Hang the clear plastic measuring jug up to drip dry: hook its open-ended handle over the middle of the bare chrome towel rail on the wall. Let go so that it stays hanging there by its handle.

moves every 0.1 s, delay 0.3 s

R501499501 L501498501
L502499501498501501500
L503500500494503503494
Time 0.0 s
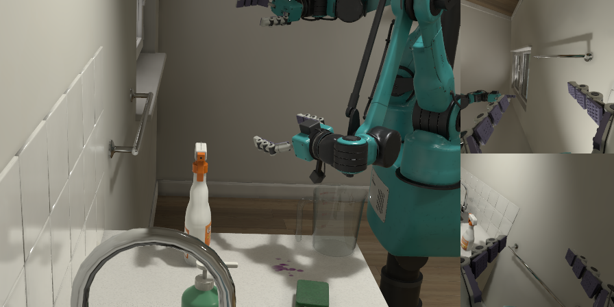C519 R517555727417507444445472579116e666520729 L536609628447507585421531448116e604528615

L505501500489505506500
L507502499484506508497
L510503498480506510500
L511504497477506510496
L512504495476506510500
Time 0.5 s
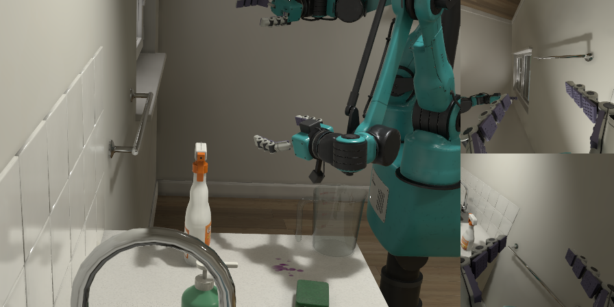C519 R517555727417507444445472579116e666520729 L536610628449510585419526448110e605527615

L513504495476506509496
L514504494477507509500
L515504493477507509497
L516504492477508509500
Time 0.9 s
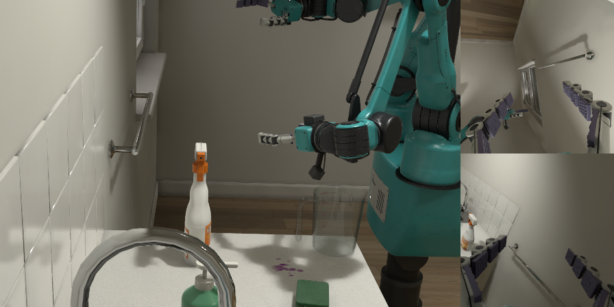C519 R517555727417507444445472579116e666520729 L539611627453525585413506450102e610523621

L517504491477508509496
R502498501 L518505491477509509500
L518505490478510509497
L519505490479512510500
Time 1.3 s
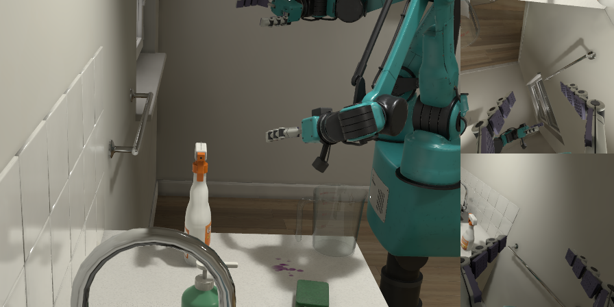C519 R517555727417507444445472579116e666520729 L543613625456542579410485458095e617518628

L519504489480513510496
L520505488480514510500
L520505488481514510496
L520505488481515510500
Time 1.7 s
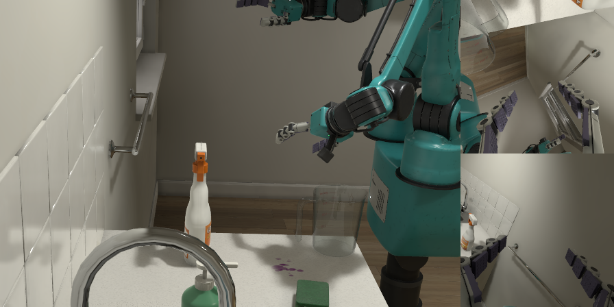C519 R517555727417507444445472579116e666520729 L549615621460557572409468474087e623515635

L520505488482515511497
L520505488482516511500
L520505488483516511496
L520505487483516510500
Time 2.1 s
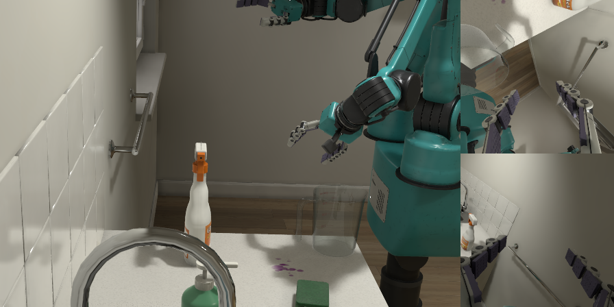C519 R517555727417507444445472579116e666520729 L555617618463568564411455497079e628514641

L520505487483516510496
L520505487482516510500
L520505488482517510496
L520505488482517510500
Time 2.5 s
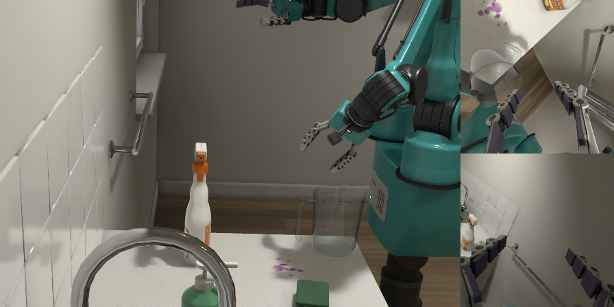C519 R517555727417507444445472579116e666520729 L561619614465575556418446522072e632513645

L520505488482516510497
L519505488482516510500
L518505488482516509496
L518506489481516509500
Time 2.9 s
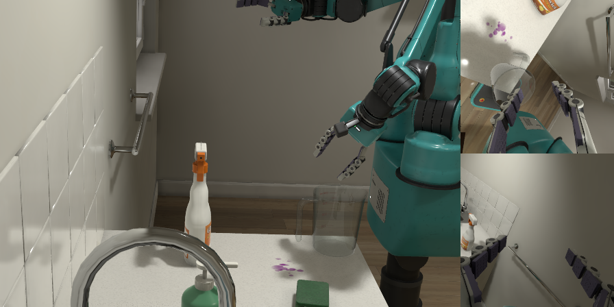C519 R517555727417507444445472579116e666520729 L567621610466582547431445547064e635513650

L517506489481515509500
L516506490481515509500
L515505490480515509500
L514505491480515508500
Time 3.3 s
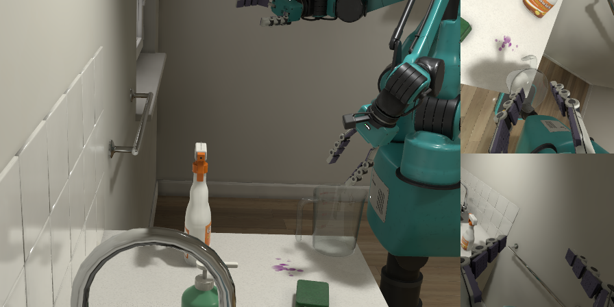C519 R517555727417507444445472579116e666520729 L573624606465587536447450568056e639513656

L513505492480515508500
L512506494480514509500
L511506495481514509500
L509506496482513509500
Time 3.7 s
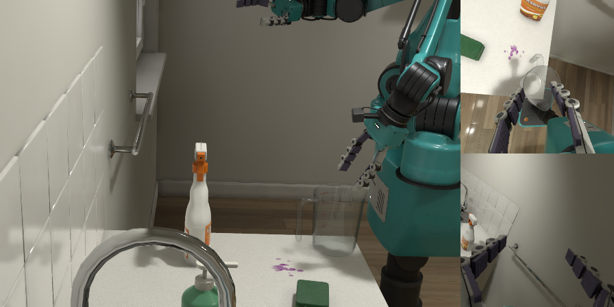C519 R517555727417507444445472579116e666520729 L578626602462589523464463586056e643514663

L507505497484512508500
L505504498486510507500
L503503499489508506500
L502501500493505504500
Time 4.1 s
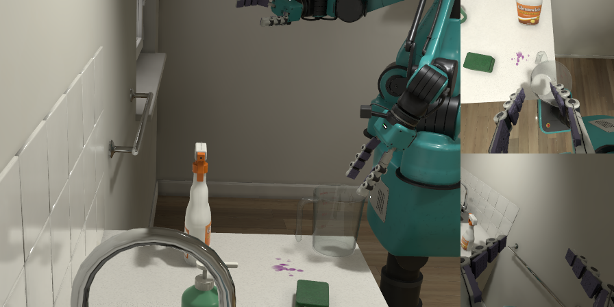C519 R517555728417507444445472579116e666520729 L581628601456589510481480596056e646515671

hold
hold
hold
hold
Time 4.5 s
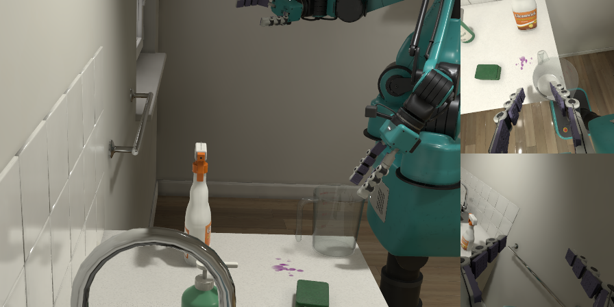C519 R517555728417507444445472579116e666520729 L582630600451587503492492599056e646516674

hold
hold
L502498500
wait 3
L501499500
L497506500500499501500
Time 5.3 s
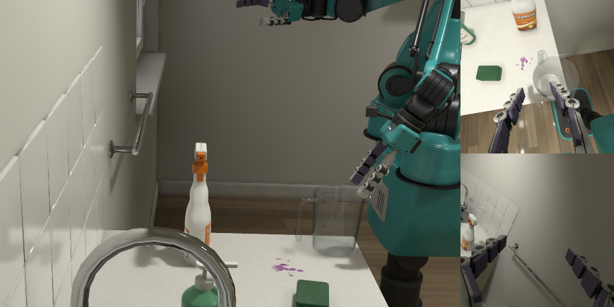C519 R517555727417507444445472579116e666520729 L582630600450587502493493600056e646516675

L493516499499498501500
L486527499
L482534498500498501500
L481534499
L484530500500499500500
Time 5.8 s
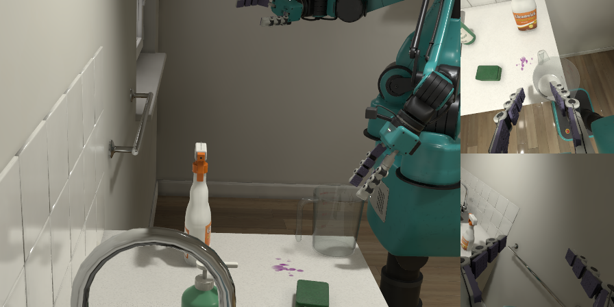C519 R517555728417507444445472579116e666520729 L582631600450586502492493599056e645515672

L488522501
L492514501
L496507501
hold
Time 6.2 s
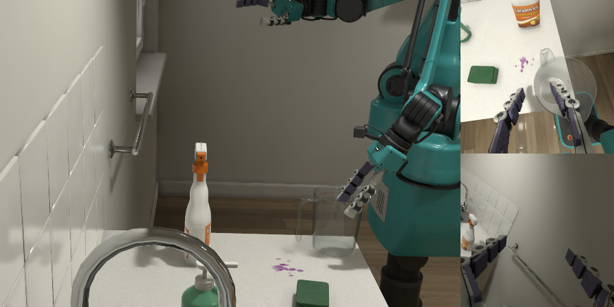C519 R517555727417507444445472579116e666520729 L575642599449586500490494599056e636513650

hold
L501499501501500500460
L501499501500500500460
L501499501500500500460
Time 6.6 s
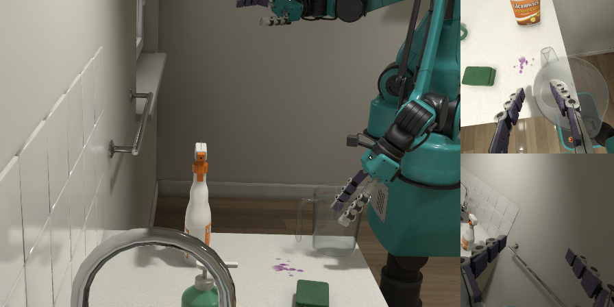C519 R517555727417507444445472579116e666520729 L573647599449586500490494599056e631513642

L501499501500500500460
L501498500500500500464
hold
L501498500
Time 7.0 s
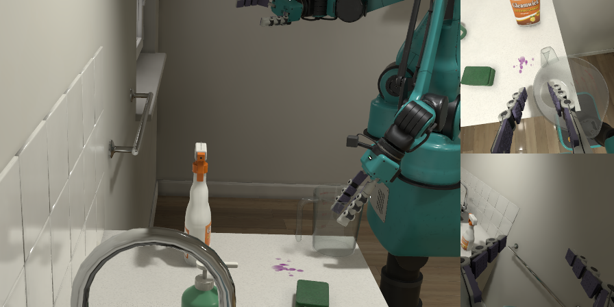C519 R517555727417507444445472579116e666520729 L573647599449586500490494599036e631513642

hold
hold
hold
L498488506500500501500
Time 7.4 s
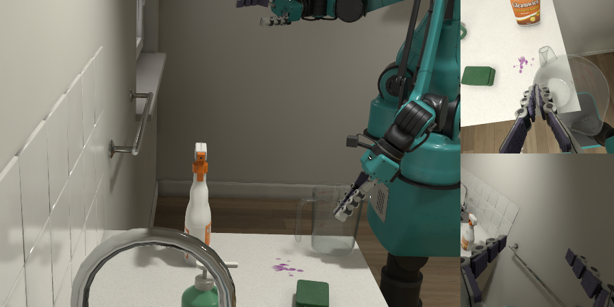C519 R517555727417507444445472579116e666520729 L573647599449586500490494599006e631513642

L493477512499500502500
L484466525497501504500
L476461537496502505500
L470462547495503506500
L466466552496503505500
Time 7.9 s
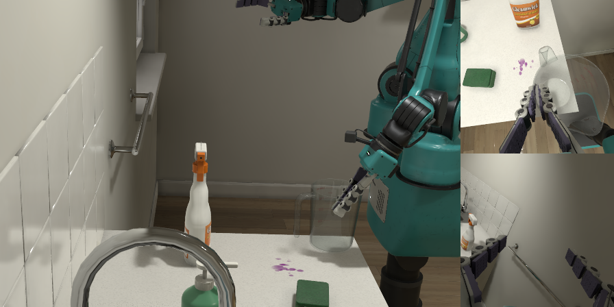C519 R517555727417507445445472579116e666520729 L572643601449586500490494599006e634513647

L464472555497503505500
L462476556498504504500
L461480558498505504500
L461482559499505503500
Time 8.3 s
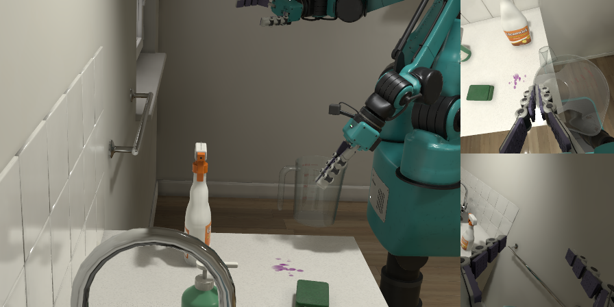C519 R517555728417507445445472579116e666520729 L562632615446584496492500600006e653515667

L461484560499505503500
L460485560500505503500
L460487560500506503500
L460489561501506503500
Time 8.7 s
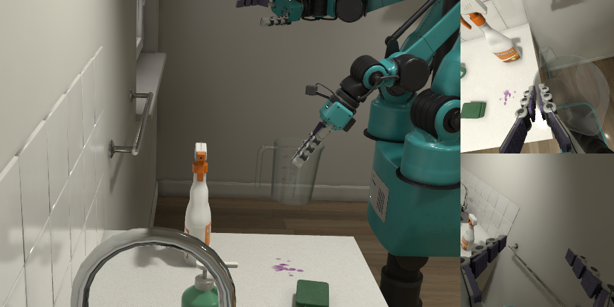C519 R517555727417507444445472579116e666520729 L549626632444583495496504600006e665518663

L460490561501506503500
L460491561502506504500
L460491561502506504500
L461492561502505505500
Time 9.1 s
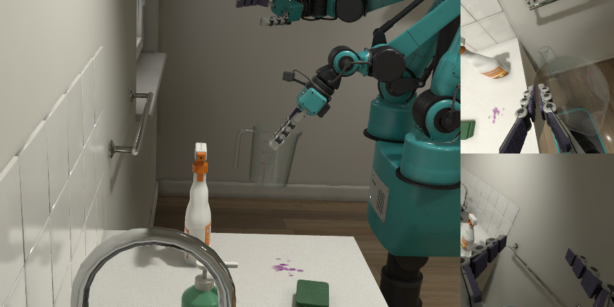C519 R517555728417507445445472579116e666520729 L535623650442581497501505600006e659515653

L460493560502505506500
L460494560503505507500
L459494560503505509500
L459495560503504510500
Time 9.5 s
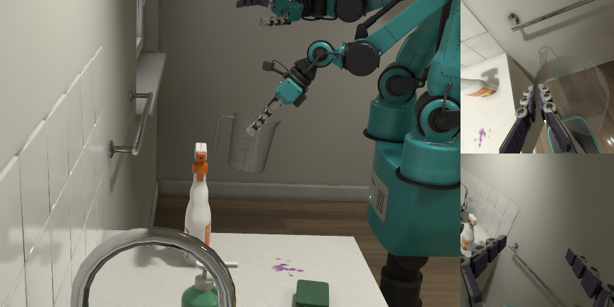C519 R517555728417507445445472579116e666520729 L521620669438579501507504600006e644513651

L459495559503503512500
L458495559503502513500
L457496558503502516500
L456496556503502518500
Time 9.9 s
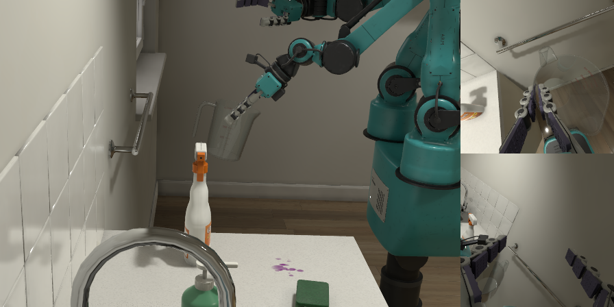C519 R517555728417507445445472579116e666520729 L507619688431572505511503599006e629513655

L457497552503502519500
L460497546503501519500
L466498536502501517500
L473498526501501514500
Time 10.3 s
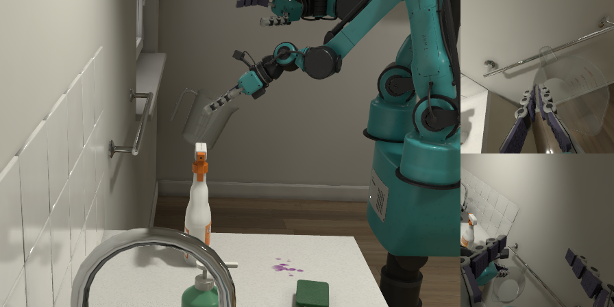C519 R517555728417507445445472579116e666520729 L493618705420559507512503599006e614516664

L483499514501501509500
L492499507
hold
hold
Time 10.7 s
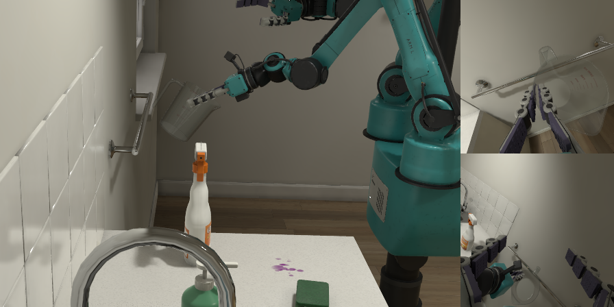C519 R517555728417507445445472579116e666520729 L481618717411544509512505599006e602522673

L501498499
hold
hold
hold
L501497497
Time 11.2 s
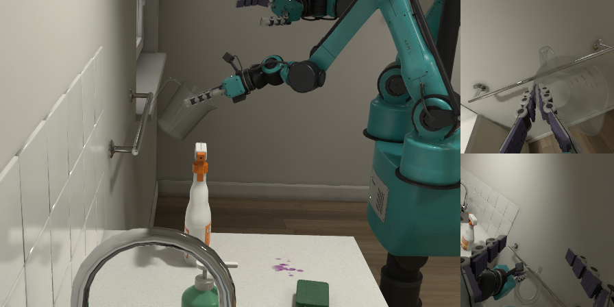C519 R517555728417507444445472579116e666520729 L480618718410542509512504599006e600524675

hold
hold
hold
L501498499
hold
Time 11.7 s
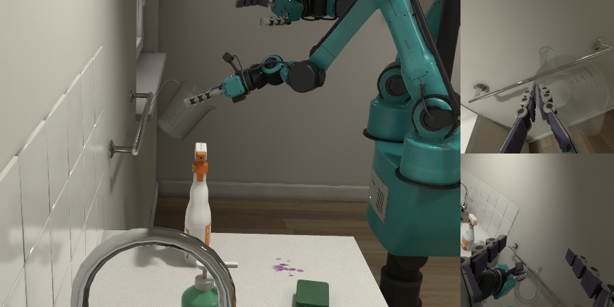C519 R517555728417507444445472579116e666520729 L479618717410542509512504599006e600524674

hold
L494502500499501501500
L487508501
L479516502497502501500
L474523502497503500500
L473528501497503500500
L475531500
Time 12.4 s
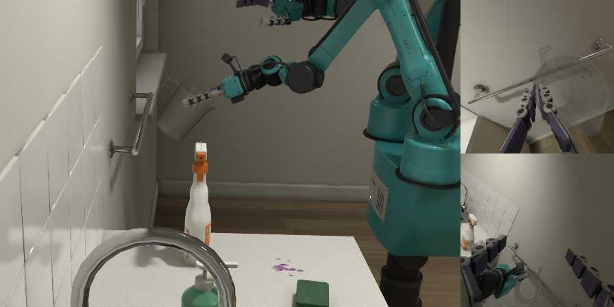C519 R517555728417507444445472579116e666520729 L478619717410542510513505599006e598525675

L477534499
L479534498
L481532498
L484528499
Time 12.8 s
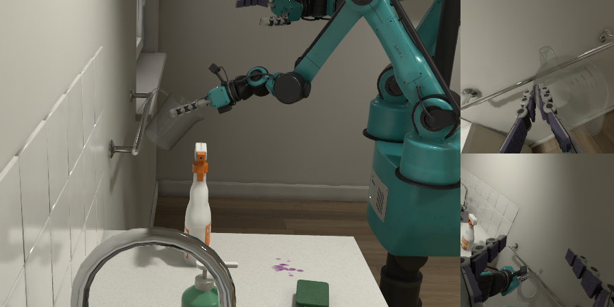C519 R517555728417507444445472579116e666520729 L469628718410542511516509598006e588532678

L488522499
L491517498
L493512498
L495508499
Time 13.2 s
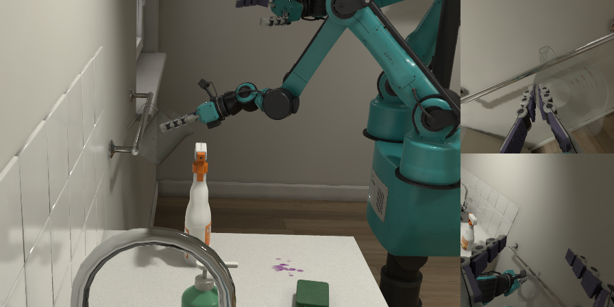C519 R517555728417507445445472579116e666520729 L462639718410542511516509598006e579541681

L497504499
hold
L501499499
hold
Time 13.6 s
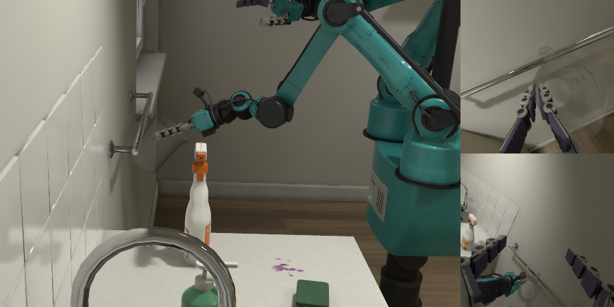C519 R517555728417507444445472579116e666520729 L459644717410542511516509598006e575545682

hold
hold
hold
L502498500
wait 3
L501498499500500500540
L501498499500500500540
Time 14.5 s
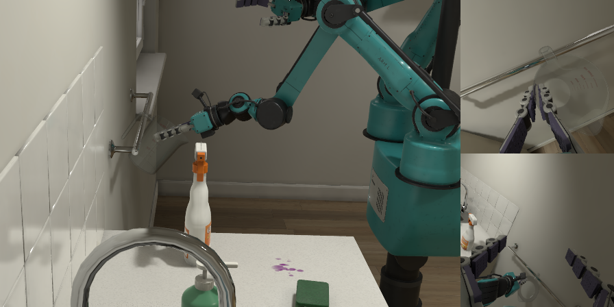C519 R517555728417507444445472579116e666520729 L459645717410542511516509598006e575546682

L501498499500500500540
L501498499500500501540
L501498499500500501522
hold
L503498499
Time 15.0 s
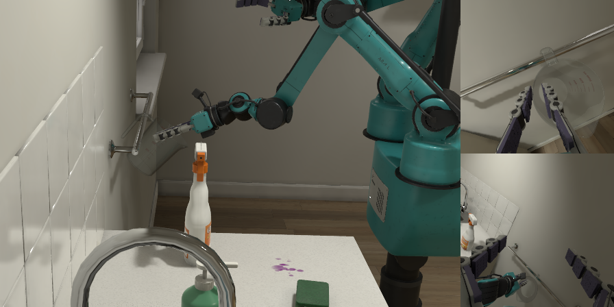C519 R517555728417507444445472579116e666520729 L459645717410542511516509598034e575546682

L512493498
L524488496
L540480493
L552475489
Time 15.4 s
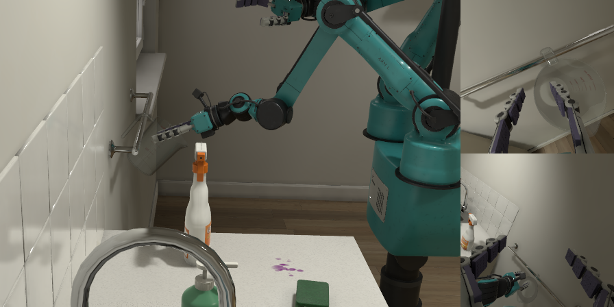C519 R517555728417507444445472579116e666520729 L459645717410542511516509598055e575546683

L559472487
L561472485
L557475484
L550479485
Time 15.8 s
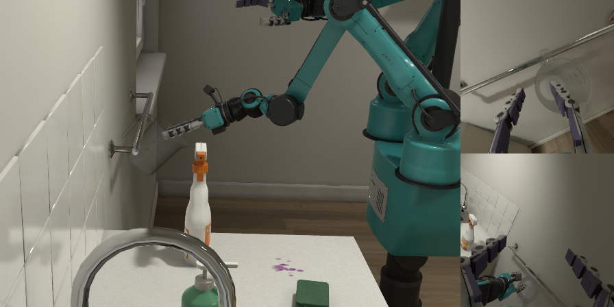C519 R517555728417507444445472579116e666520729 L469641716410542511516509598056e580540682

L538485488
L527489491
L515494494
L508496497
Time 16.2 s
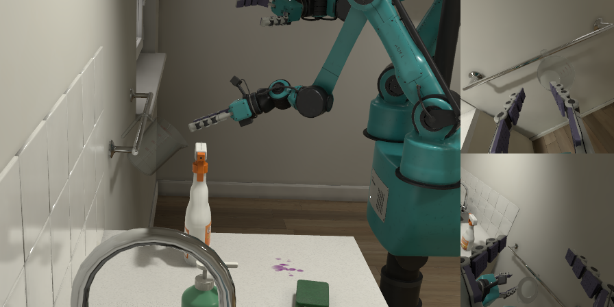C519 R517555728417507444445472579116e666520729 L487633712410542511516509598055e592529678

hold
hold
hold
hold
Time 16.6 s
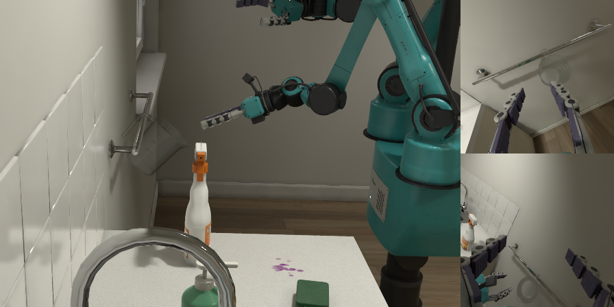C519 R517555728417507444445472579116e666520729 L494630710410542511516509598055e596526677

hold
hold
hold
hold
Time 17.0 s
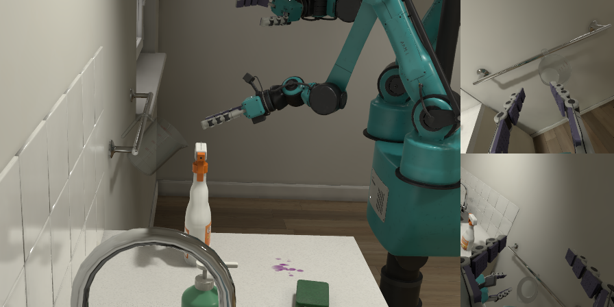C519 R517555728417507444445472579116e666520729 L494630710410542511516509598055e597526677

hold
hold
hold
hold
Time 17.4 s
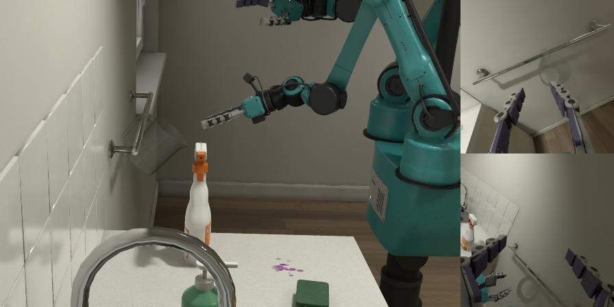C519 R517555728417507444445472579116e666520729 L494630710410542511516509598055e597526677

done
